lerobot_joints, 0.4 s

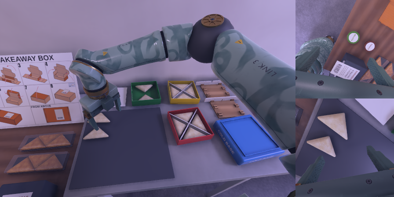R joints 112 7 -108 83 -104 89 15, 513 7 76, -1 -1 -100, 53 -85 0, 97. L joints 127 108 -98 138 148 -136 -8, 285 429 155, -1 0 -100, 100 0 -1, 110. Torso joints 235. Base. Head -21 46. Camera 187 -28 470, 66 -25 -71, -35 -94 0
{"right_j1.pos": 112.1, "right_j2.pos": 6.8, "right_j3.pos": -108.0, "right_j4.pos": 83.5, "right_j5.pos": -104.1, "right_j6.pos": 89.5, "right_j7.pos": 15.3, "right_grip.pos": 88, "left_j1.pos": 127.2, "left_j2.pos": 108.2, "left_j3.pos": -97.6, "left_j4.pos": 137.7, "left_j5.pos": 148.1, "left_j6.pos": -135.6, "left_j7.pos": -8.3, "left_grip.pos": 100, "t1.pos": 234.6, "forward.pos": 0.0, "left.pos": 0.0, "turn_left.pos": 0.0, "pan.pos": -20.5, "tilt.pos": 45.6}

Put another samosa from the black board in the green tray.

{"right_j1.pos": 109.0, "right_j2.pos": -0.3, "right_j3.pos": -104.8, "right_j4.pos": 80.2, "right_j5.pos": -107.1, "right_j6.pos": 91.7, "right_j7.pos": 57.5, "right_grip.pos": 88, "left_j1.pos": 127.2, "left_j2.pos": 108.2, "left_j3.pos": -97.6, "left_j4.pos": 137.8, "left_j5.pos": 148.1, "left_j6.pos": -135.5, "left_j7.pos": -8.3, "left_grip.pos": 100, "t1.pos": 234.6, "forward.pos": 0.0, "left.pos": 0.0, "turn_left.pos": 0.0, "pan.pos": -20.4, "tilt.pos": 45.6}
